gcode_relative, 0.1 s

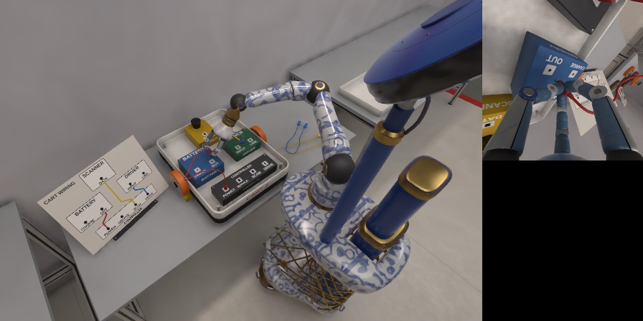R 512 258 939, 0 61 -80, 0 80 61, 5, tips 0 -7 144, 10 6 145, -12 6 145. Base. Camera -183 661 1824, 50 -41 -76, -63 -78 1

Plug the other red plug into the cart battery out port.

G91 G1 X0.0 Y0.0 Z0.0 A0.0 B0.0 C0.0 S5.0
